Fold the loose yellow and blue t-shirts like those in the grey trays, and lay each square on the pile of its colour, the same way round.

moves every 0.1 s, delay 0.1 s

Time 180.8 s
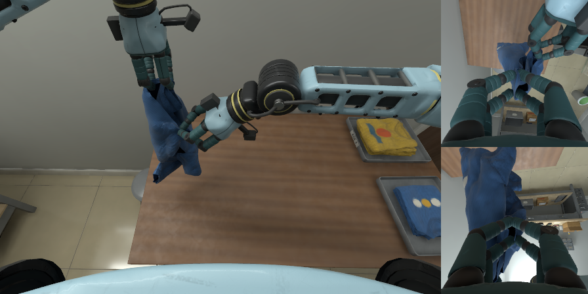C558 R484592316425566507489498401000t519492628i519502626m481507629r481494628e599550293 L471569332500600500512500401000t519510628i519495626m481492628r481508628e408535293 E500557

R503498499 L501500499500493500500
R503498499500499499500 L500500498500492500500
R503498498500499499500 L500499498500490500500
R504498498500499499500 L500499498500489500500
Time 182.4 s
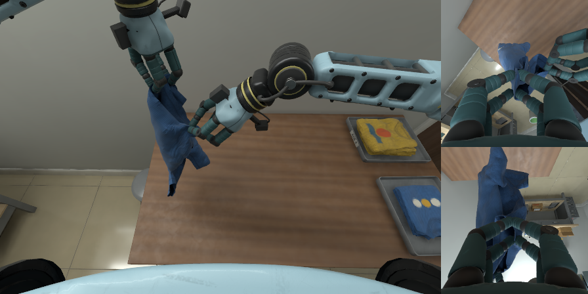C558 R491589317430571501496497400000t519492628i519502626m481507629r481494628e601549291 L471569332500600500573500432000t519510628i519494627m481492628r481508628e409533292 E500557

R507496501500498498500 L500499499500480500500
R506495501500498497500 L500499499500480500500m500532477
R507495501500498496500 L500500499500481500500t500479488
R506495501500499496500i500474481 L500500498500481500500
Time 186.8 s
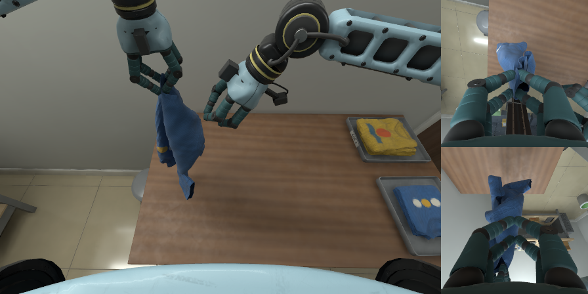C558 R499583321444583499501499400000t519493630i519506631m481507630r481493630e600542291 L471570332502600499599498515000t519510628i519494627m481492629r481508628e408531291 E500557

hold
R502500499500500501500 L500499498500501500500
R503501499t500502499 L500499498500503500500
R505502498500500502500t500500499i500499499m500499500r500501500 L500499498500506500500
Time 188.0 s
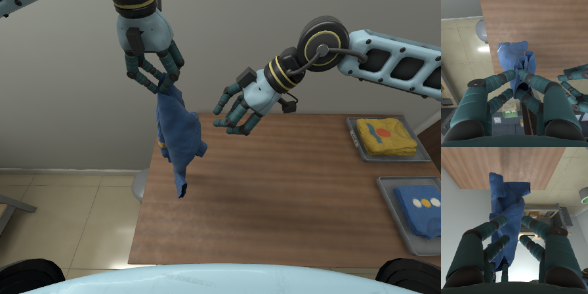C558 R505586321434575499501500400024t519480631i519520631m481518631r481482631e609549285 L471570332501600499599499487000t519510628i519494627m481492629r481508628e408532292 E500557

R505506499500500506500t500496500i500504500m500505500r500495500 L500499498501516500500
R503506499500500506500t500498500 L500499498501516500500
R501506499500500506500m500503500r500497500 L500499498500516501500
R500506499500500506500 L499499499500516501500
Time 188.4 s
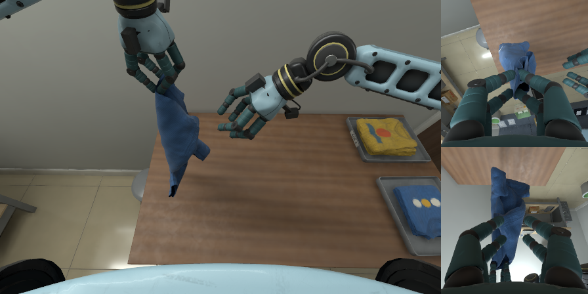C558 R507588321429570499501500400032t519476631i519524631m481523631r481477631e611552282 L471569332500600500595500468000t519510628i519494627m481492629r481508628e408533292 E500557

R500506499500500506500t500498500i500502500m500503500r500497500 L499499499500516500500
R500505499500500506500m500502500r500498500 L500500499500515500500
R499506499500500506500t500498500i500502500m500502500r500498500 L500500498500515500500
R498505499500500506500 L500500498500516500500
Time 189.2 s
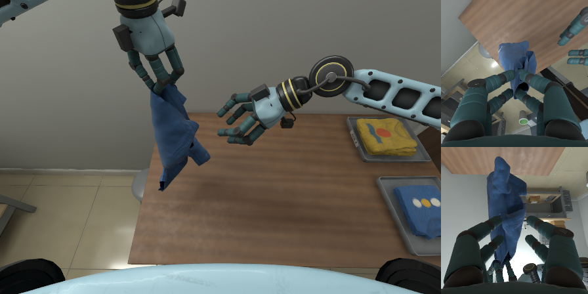C558 R506592322419559499501500400039t519472631i519527631m481527631r481473631e613558279 L471569332500600500576500435000t519510628i519494627m481492629r481508628e408534293 E500557

R495505500500500505500t500498500m500502500r500498500 L500499498500514500500
R495504499500500504500 L500500498500512500500
R495503498500500504500i500501500 L500500498500510500500
R496502498 L499500498500508500500
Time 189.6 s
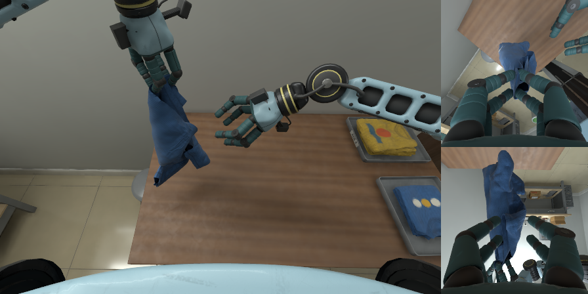C558 R504594322416555499502500400043t519470631i519529631m481529631r481471631e613560279 L471569332500600500564500423000t519510628i519494627m481492629r481508628e409534293 E500557

R496501499500500502500 L499499498500506500500
hold
L500499499
hold
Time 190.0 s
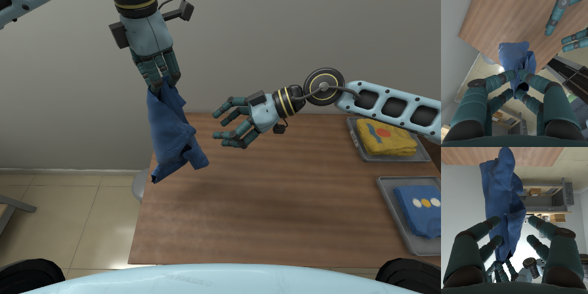C558 R503594322415553499502500400043t519470631i519530631m481529631r481471631e613561279 L471569332500600500559500419000t519510628i519494627m481492629r481508628e409535293 E500557

hold
R500500498
hold
hold
hold
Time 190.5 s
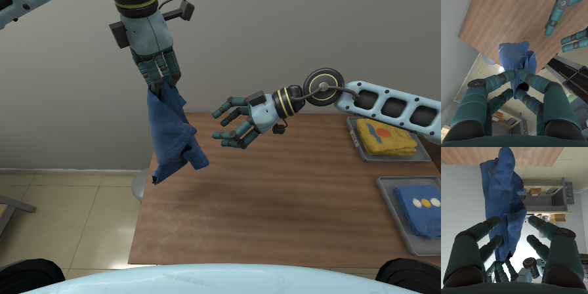C558 R503594322415553499501500400043t519470631i519530631m481529631r481471631e613561279 L471569332500600500559500419000t519510628i519494627m481492629r481508628e409535293 E500557

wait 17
R499500499
R497503504501500499500
R494506509501500497500
R490511515500500494500
R486514518500500492500
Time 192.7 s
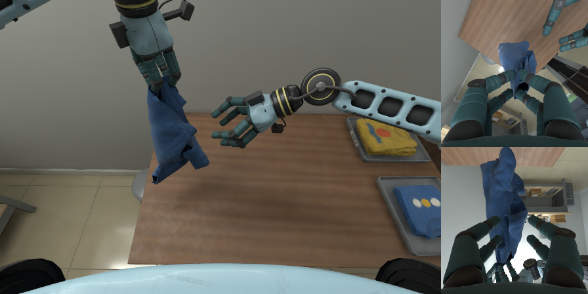C558 R502596324416554499502500400043t519470631i519530631m481529631r481471631e610561282 L471569332500600500559500419000t519510628i519494627m481492629r481508628e409535293 E500557

R483515517500500491500
R482515513501501490500
R482514506501501491500
R483512500501501493500
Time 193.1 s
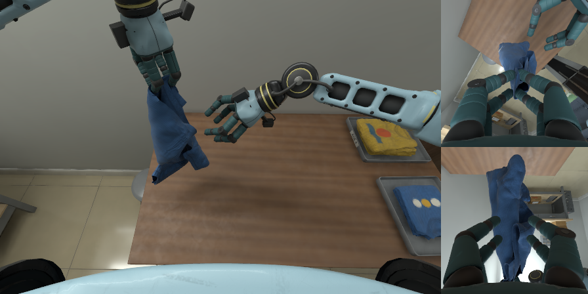C558 R496602330422563498502500400043t519470631i519530631m481529631r481471631e602560289 L471569332500600500559500419000t519510628i519494627m481492629r481508628e409535293 E500557

R481511494501500495500
R480510490
R482508488
R485505488
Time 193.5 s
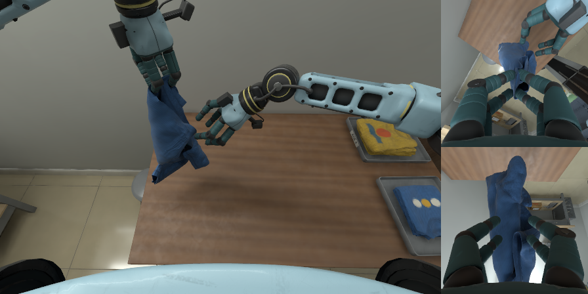C558 R490606328426567499502500400043t519470631i519530631m481529631r481471631e597560293 L471569332500600500559500419000t519510628i519494627m481492629r481508628e409535293 E500557

R491502491
hold
hold
hold
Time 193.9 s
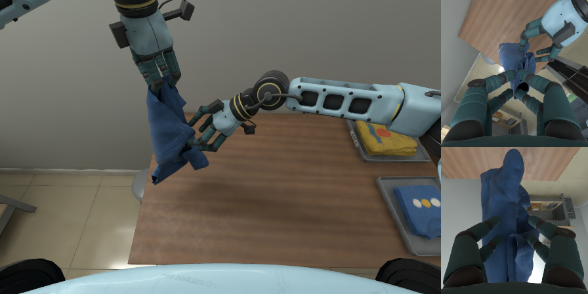C558 R487607326426567499502500400043t519470631i519530631m481529631r481471631e596559294 L471569332500600500559500419000t519510628i519494627m481492629r481508628e409535293 E500557

hold
hold
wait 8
R499499496
R498499494t500501500i500499500m500499500r500501500
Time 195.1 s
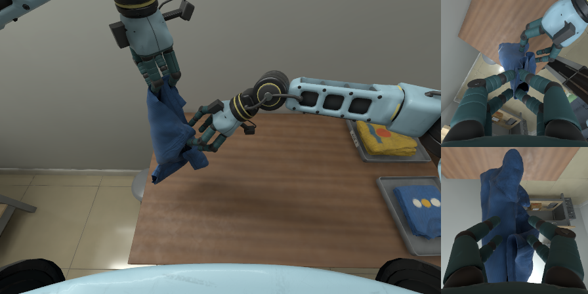C558 R487607326426567499502500400043t519470631i519530631m481529631r481471631e596559294 L471569332500600500559500419000t519510628i519494627m481492629r481508628e409535293 E500557

R497499492e499497501
R496499491e498495502
R495499490t500505499i500493499m500493499r500507499 Le500497499
R494500490t500501500i500499500m500499500r500501500
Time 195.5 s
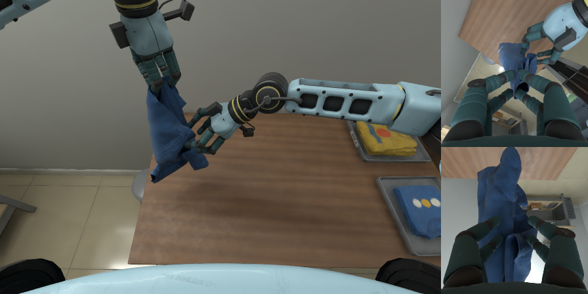C558 R485607323426567499502500400040t519472631i519528631m481528631r481472631e596558294 L471569332500600500559500419000t519510628i519494627m481492629r481508628e409534293 E500557

R494499492t500505499i500492499m500493499r500507499
R494499493t500499500i500501500m500501500r500499500
hold
hold
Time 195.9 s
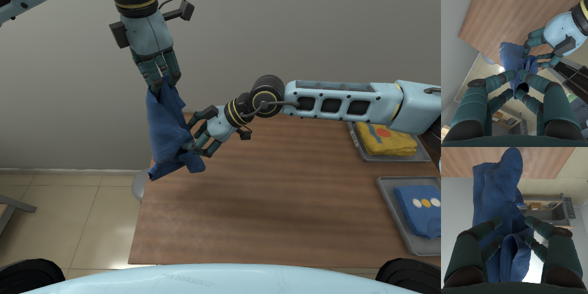C558 R483607321426567499502500400035t519474631i519525631m481525631r481475631e595557295 L471569332500600500559500419000t519510628i519494627m481492629r481508628e409534293 E500557

hold
R500500498
hold
hold
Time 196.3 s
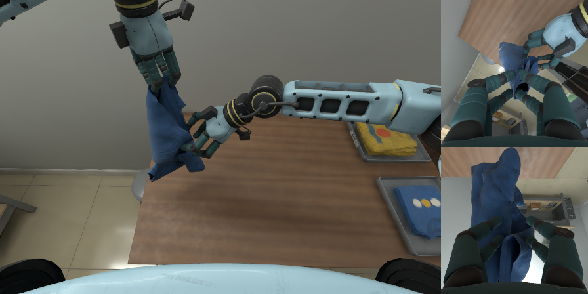C558 R483607321426567499502500400038t519473631i519527631m481526631r481474631e595557295 L471569332500600500559500419000t519510628i519494627m481492629r481508628e409534293 E500557

hold
hold
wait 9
R499499498
R498498498
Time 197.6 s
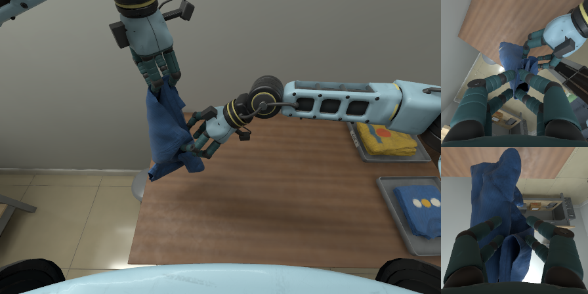C558 R483607321426567499502500400038t519473631i519527631m481526631r481474631e595557295 L471569332500600500559500419000t519510628i519494627m481492629r481508628e409534293 E500557

R497498499
R497497499i500499500
Rt500505499i500492499m500493499r500507499
R498498498t500504500i500497500m500497500r500503500
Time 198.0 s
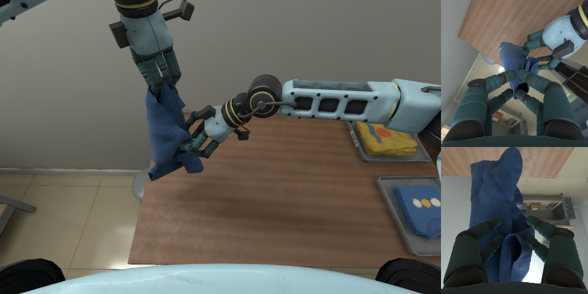C558 R482606321426567499502500400036t519473631i519525631m481526631r481474631e594557296 L471569332500600500559500419000t519510628i519494627m481492629r481508628e409534293 E500557

R497498498t500508498i500488497m500488497r500512497
R497498498t500499500i500500501m500500501r500500501
R498498499t500499501i500502501m500502501r500498501
hold
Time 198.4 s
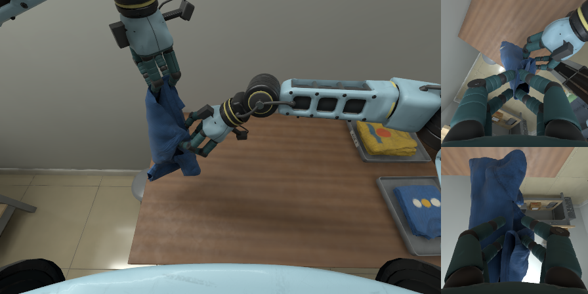C558 R481606321426567499502500400027t519477630i519520631m481521630r481479630e593557296 L471569332500600500559500419000t519510628i519494627m481492629r481508628e409534293 E500557

hold
Ri500499500m500500501r500501500
Rt500505499i500491498m500492498r500509498
Rt500501500i500499500m500499500r500501500
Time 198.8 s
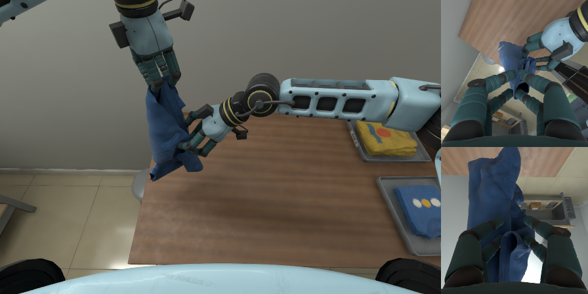C558 R481605321426567499502500400028t519477631i519521631m481522631r481479631e593557296 L471569332500600500559500419000t519510628i519494627m481492629r481508628e409534293 E500557

Rt500508498i500489497m500489497r500511497
Rt500500501i500501501m500501501r500499501
Rt500505499i500492498m500493498r500507498
Rt500503501i500500501m500499501r500500501
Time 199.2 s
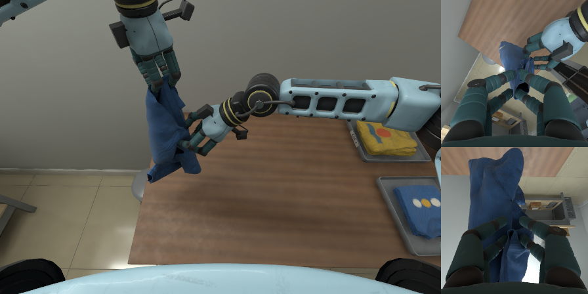C558 R481605321426567499502500400018t519481631i519516630m481517630r481484630e593557296 L471569332500600500559500419000t519510628i519494627m481492629r481508628e409534293 E500557

Rt500505498i500493498m500493498r500507498
Rt500513495i500481492m500480492r500519492
Rt500504499i500495499m500495499r500505499
Rt500508497i500489495m500489495r500511495
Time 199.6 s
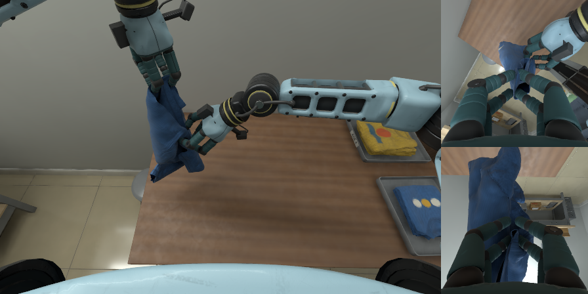C558 R481605321426567499502500400000t519491628i519504627m481508628r481492628e593557296 L471569332500600500559500419000t519510628i519494627m481492629r481508628e409534293 E500557

Rt500497502i500504503m500501502r500498502
Rt500505499i500491497m500489496r500511496
Rt500498502i500502502m500500501r500500501
Rt500506498i500491496m500489495r500511495
